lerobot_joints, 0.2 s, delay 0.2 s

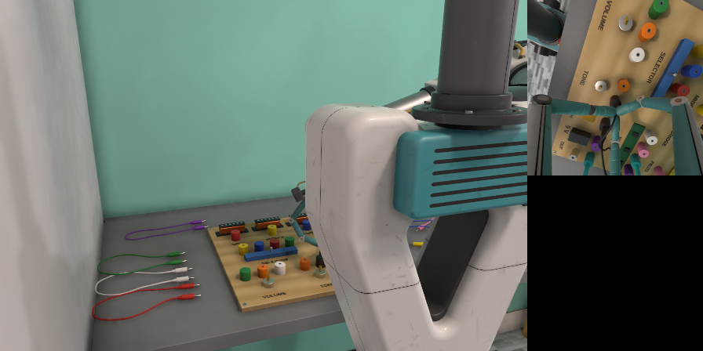R joints 105 40 -115 124 87 -71 89, 491 -117 39, 1 -1 -100, 99 -12 1, 2, tips 0 -5 165, 6 5 166, -8 5 166. Torso joints 333. Base. Camera -293 259 516, 91 -28 -31, -29 -96 -1
{"j1.pos": 104.6, "j2.pos": 40.5, "j3.pos": -115.4, "j4.pos": 124.2, "j5.pos": 86.8, "j6.pos": -70.9, "j7.pos": 89.4, "grip.pos": 1, "thumb_x.pos": 0.0, "thumb_y.pos": -4.7, "thumb_z.pos": 164.5, "index_x.pos": 5.8, "index_y.pos": 4.7, "index_z.pos": 165.9, "middle_x.pos": -8.3, "middle_y.pos": 5.2, "middle_z.pos": 166.2, "t1.pos": 333.2, "forward.pos": 0.0, "left.pos": 0.0, "turn_left.pos": 0.0}

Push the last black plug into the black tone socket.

{"j1.pos": 103.2, "j2.pos": 40.1, "j3.pos": -116.0, "j4.pos": 123.8, "j5.pos": 85.8, "j6.pos": -70.1, "j7.pos": 89.6, "grip.pos": 18, "thumb_x.pos": 0.0, "thumb_y.pos": 17.7, "thumb_z.pos": 147.5, "index_x.pos": -22.1, "index_y.pos": -12.9, "index_z.pos": 142.7, "middle_x.pos": 22.1, "middle_y.pos": -13.2, "middle_z.pos": 142.1, "t1.pos": 332.7, "forward.pos": -0.2, "left.pos": 0.1, "turn_left.pos": 0.0}
